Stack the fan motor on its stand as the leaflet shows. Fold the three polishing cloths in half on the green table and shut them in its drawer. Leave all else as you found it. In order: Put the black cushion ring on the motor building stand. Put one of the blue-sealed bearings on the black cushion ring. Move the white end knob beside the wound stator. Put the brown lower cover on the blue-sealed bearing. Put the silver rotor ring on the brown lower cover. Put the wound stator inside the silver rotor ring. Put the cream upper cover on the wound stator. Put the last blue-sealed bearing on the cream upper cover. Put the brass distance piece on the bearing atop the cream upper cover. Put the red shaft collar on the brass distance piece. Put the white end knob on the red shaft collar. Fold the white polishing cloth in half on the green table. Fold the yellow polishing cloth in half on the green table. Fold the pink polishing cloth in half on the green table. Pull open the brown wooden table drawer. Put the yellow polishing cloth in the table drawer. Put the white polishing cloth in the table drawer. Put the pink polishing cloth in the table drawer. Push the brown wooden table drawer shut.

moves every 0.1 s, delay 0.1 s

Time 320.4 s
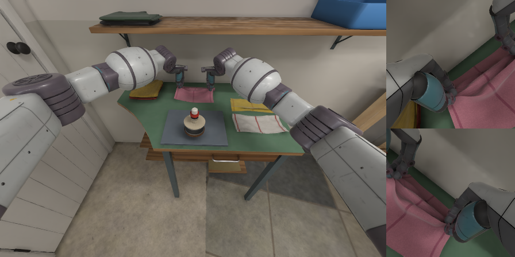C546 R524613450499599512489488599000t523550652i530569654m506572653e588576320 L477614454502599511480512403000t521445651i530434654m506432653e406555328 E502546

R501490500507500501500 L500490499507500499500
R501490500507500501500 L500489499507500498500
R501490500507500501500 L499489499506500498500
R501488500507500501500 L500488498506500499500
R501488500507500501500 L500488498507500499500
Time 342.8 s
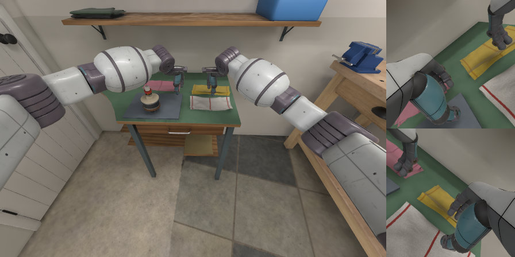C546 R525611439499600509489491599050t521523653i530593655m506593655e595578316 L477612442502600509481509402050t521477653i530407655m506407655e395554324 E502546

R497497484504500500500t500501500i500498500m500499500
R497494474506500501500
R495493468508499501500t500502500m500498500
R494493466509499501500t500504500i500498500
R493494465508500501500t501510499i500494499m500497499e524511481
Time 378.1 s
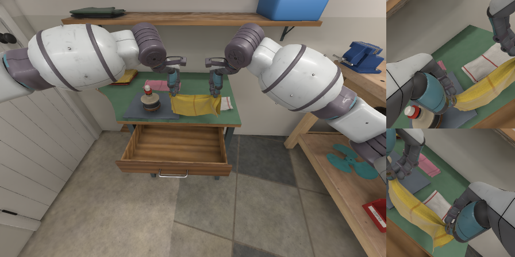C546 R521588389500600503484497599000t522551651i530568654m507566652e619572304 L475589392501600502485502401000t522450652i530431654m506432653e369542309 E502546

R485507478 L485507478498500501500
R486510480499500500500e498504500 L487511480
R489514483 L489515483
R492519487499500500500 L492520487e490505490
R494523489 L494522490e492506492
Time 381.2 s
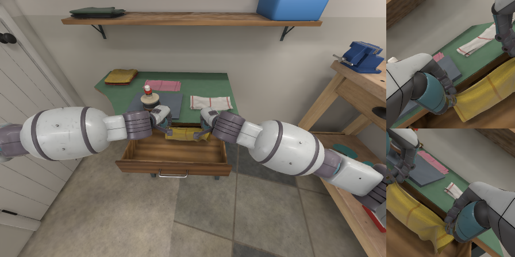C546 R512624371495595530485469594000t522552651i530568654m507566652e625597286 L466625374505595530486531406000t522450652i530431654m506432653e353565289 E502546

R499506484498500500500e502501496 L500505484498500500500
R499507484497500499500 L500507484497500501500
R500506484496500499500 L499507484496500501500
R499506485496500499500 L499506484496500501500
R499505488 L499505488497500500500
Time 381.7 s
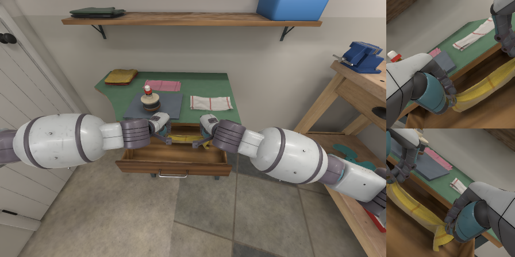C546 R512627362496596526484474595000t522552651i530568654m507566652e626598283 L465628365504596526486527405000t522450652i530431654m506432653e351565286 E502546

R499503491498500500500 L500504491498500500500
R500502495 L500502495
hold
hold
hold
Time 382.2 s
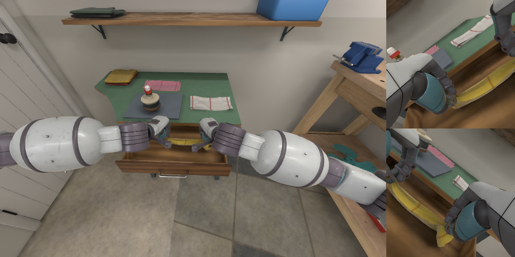C546 R511628359496597524484476596000t522552651i530568654m507566652e627599282 L465630362504597524486524404000t522450652i530431654m506432653e350566285 E502546

hold
hold
hold
hold
hold
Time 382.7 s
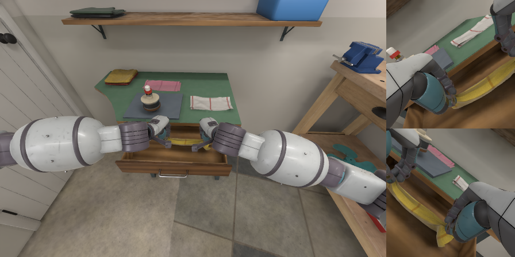C546 R511628359496597524484476596000t522552651i530568654m507566652e627599282 L465629362504597524486524404000t522450652i530431654m506432653e350566285 E502546

R500501497499500500500 L500501497498500500500
R500502494497500499500 L500502494497500501500
R500503491495500499500 L500503491495500501500
R499503489494500499500 L500504489494500501500
R499504488493500499500e499496505 L499504488493500501500t502481493e500494502
R499504488493500499500 L499505488493500501500e499493502
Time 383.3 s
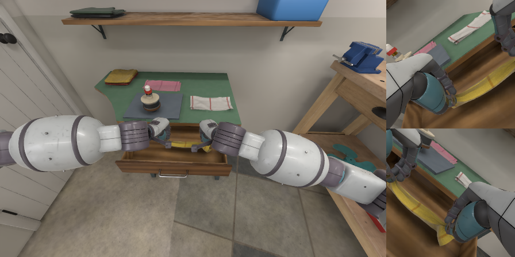C546 R511630355497598518484482597000t522552651i530568654m507566652e626599283 L465631358503598518485518403000t522450652i530431654m506432653e350565286 E502546

R499506489492500499500 L500506489493500501500
R499508490492500499500 L500508490492500501500i499514495
R499509492492500498500 L500509492492500501500
R499511493492500498500 L500511493492500501500
R499512495492500499500 L499512494491500502500m501505498
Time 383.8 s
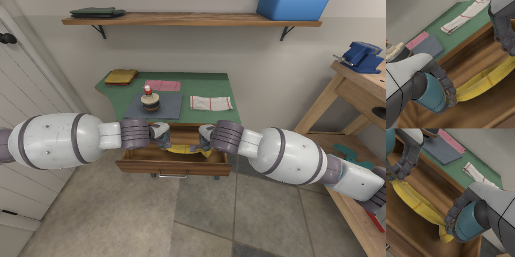C546 R511633349500600504484496599000t522552651i530568654m507566652e625598285 L465635352501600504485504401000t522450652i529430654m506432653e351564287 E502546

R500513496492500499500 L499513496492500502500
R500513497493500499500 L500513497494500501500
R500513497495500499500 L500514497495500501500m500505498
R500514498496500499500 L500514498495500500500
R499514499496500499500 L500513499496500500500i500515494e504501504
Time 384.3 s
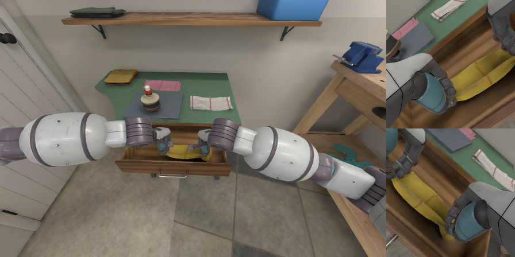C546 R511640346502600491484509598000t522552651i530568654m507566652e623600286 L465642349499600491485491401000t522450652i529431654m506432653e353565289 E502546

R499512499497500500500 L500511500497500500500
R500508500498500500500 L500508501498500501500
R500504500e501498501 L500505500
R500501500
hold
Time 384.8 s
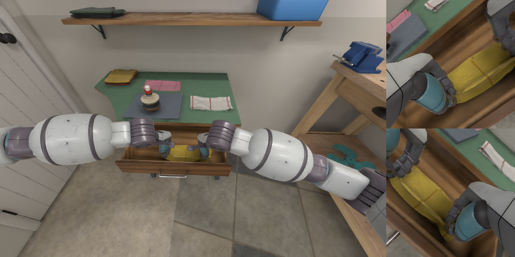C546 R511645346502599487484514598000t522552651i530568654m507566652e622601286 L465647349498599486485486402000t522450652i529431654m506432653e354566291 E502546

hold
R500500500
hold
R500500499498500500500 L500500499498500500500
R500500499497500499500 L500500498497500500500
R500500499495500499500 L500500498495500500500
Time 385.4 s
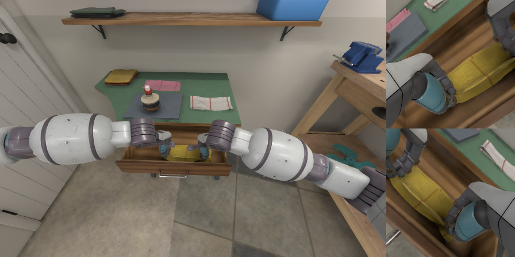C546 R511645345502599486484515598000t522552651i530568654m507566652e622601286 L465647349498599485485485402000t522450652i529431654m506432653e354566291 E502546

R499500497494500499500 L500500498494500501500
R500499497493500499500 L500500497493500501500
R500499497493500499500 L500500496493500501500
R500500497493500499500 L500500497493500501500
R499501496493500498500 L500500497493500501500
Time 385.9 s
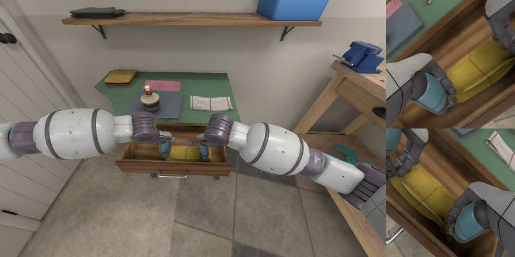C546 R511645343504596474484527595000t522552651i530568654m507566652e619600288 L465646346496596474486474405000t522450652i529431654m506432653e356565293 E502546

R499501496493500498500 L500500497493500501500
R499500496493500499500 L499500496493500501500
R500500497494500499500 L500500497494500501500
R501500498496500499500 L500500498496500501500e504496505
R500500499 L500500498
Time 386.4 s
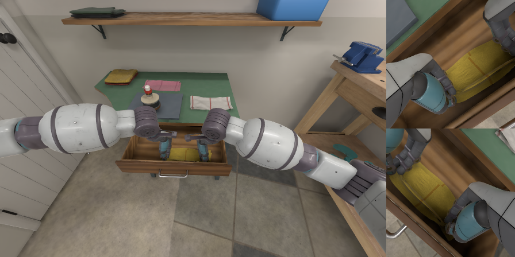C546 R511645341507593463485538591000t522552651i530568654m507566652e617600291 L465646344495593463486462408000t522450652i529431654m506432653e358564295 E502546

R500500500499500500500 L500500499499500500500
hold
hold
R500499501502500500500 L500500501502500500500
R500499502505500501500 L500500502504500500500
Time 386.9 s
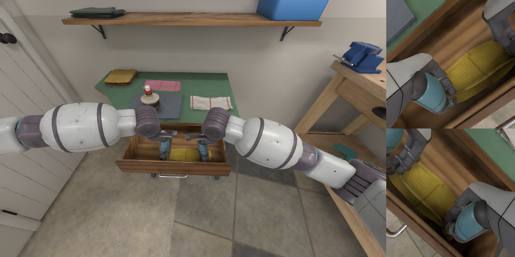C546 R511645341507592461485539591000t522552651i530568654m507566652e616600291 L465646344495592461486461409000t522450652i529431654m506432653e358563296 E502546

R500500503507500501500 L500500503507500499500
R501500504508500502500 L500499504509500499500
R501500505509500502500 L500499505510500499500
R501500505510500502500e509499493 L500500505510500498500
R500500504510500501500 L500501505510500498500
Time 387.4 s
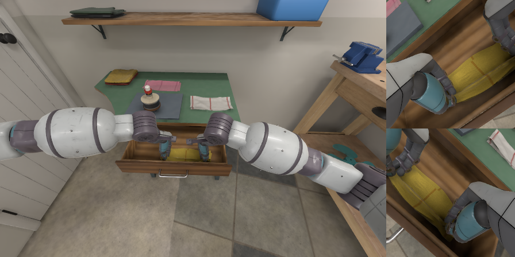C546 R511645344504597475484525595000t522552651i530568654m507566652e619600289 L465646347496597475486475404000t522450652i529431654m506432653e356564293 E502546

R501500505510500501500 L499500506509500498500
R501500506509500502500 L500500506509500499500
R501500507508500502500 L500500506509500499500
R501500507508500501500 L500501507508500499500e497502496
R500501506508500501500 L500501507508500499500e498501497
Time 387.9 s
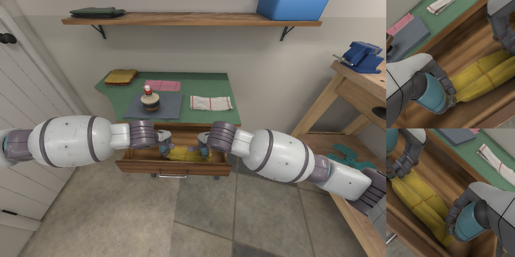C546 R511645347502599490484510598000t522552651i530568654m507566652e622601285 L465646350499600490485490402000t522450652i529431654m506432653e354567290 E502546

R500501507508500501500 L500501507508500499500
R501501507508500501500 L500501507508500499500
R501501507508500502500 L500501507508500499500
R501501507508500502500 L500500507508500498500
R501501507508500501500 L500500507508500498500
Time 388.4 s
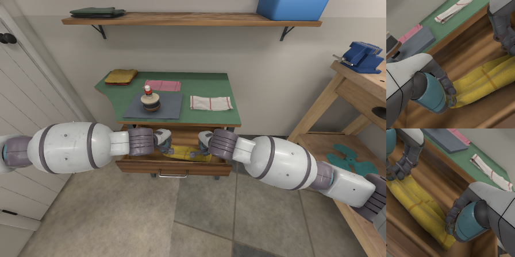C546 R511645352499600506484494599000t522552651i530568654m507566652e624603282 L465647355501600506485506401000t522450652i529431654m506432653e353569288 E502546

R500500507508500501500 L500501507508500499500
R500500505506500501500 L500501506506500499500
R500501504504500501500 L501501504504500499500
hold
R500500500501500500500
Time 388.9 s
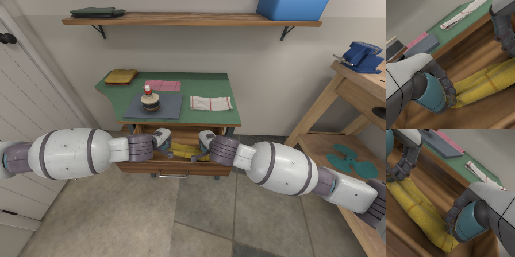C546 R511646355498599516484483597000t522552651i530568654m507566652e625604279 L465647358503599517486517402000t522450652i529431654m506432653e352572285 E502546

R500499500501500500500 L500500500501500500500
R500500500
hold
L500499501
R501496502e502495503 L500496502
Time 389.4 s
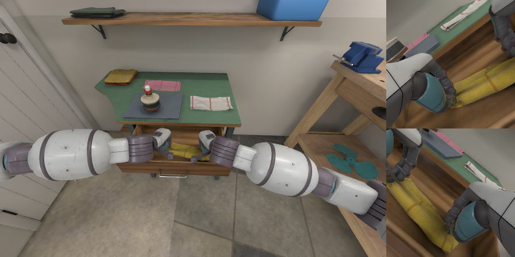C546 R511646355498598517484483597000t522552651i530568654m507566652e625605278 L465647358503598517486518403000t522450652i529431654m506432653e352572285 E502546

R501491503e502493505 L500491503
R501485504e502492506 L501486504
R501481505 L502482505
R502479507 L502479506e500488505
R502480506 L502479506
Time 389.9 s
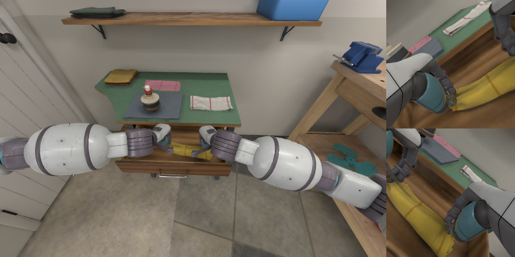C546 R512640357498598518484482597000t522552651i530568654m507566652e626601281 L465641360503598518485518403000t522450652i529431654m506432653e352570286 E502546

R502480507 L502480507
R503480507 L502480507
R503481508 L503481507
R504481508e503489506 L505481508
R505481510501500500500e504488505 L505481510501500500500
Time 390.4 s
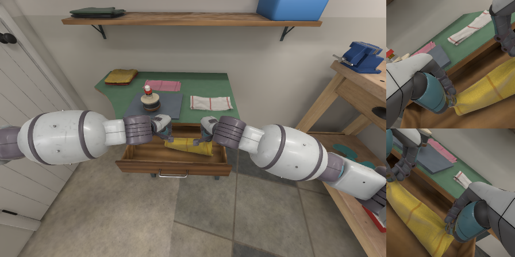C546 R513628361498598517484483597000t522552651i530568654m507566652e626597284 L467629364503598517485518403000t522450652i529431654m506432653e352565289 E502546

R507482510502500500500e505489503 L506482510
R507483510 L506482510502500500500
R506483510501500501500 L507483510e504493508
R506484511501500501500 L506485511501500500500e506492509
R507487513502500500500 L506486513501500500500e506493509
